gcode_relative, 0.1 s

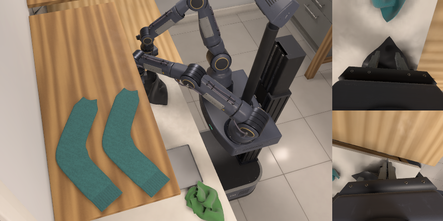R 393 -373 57, 0 0 -100, -94 -35 0, 3. L 476 -252 37, 0 0 -100, -12 -99 0, 44. Base. Camera 724 866 1466, -20 -54 -82, -95 30 3

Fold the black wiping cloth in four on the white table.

T1 G91 G1 X0.0 Y0.0 Z0.0 A0.0 B0.0 C0.0 S0.0
T2 G91 G1 X1.8 Y0.1 Z-3.0
